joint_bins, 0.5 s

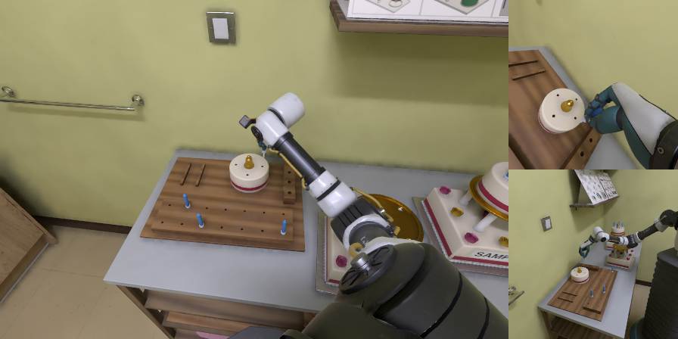R joints 20 42 95 26 -77 26, 518 -503 210, 6 -2 -100, 91 -41 6, 1, tips 15 39 124, 23 53 125, 6 59 126, -10 42 56, -22 41 51. Torso joints 451. Base. Head -41 44. Camera 53 -60 717, 54 -47 -70, -66 -76 0

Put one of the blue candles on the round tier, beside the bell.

197 90 8 114 178 54 0 128 128 128 128 128 128 128 128 128 128 128 128 128 128 128 128 128 128 128 128 128
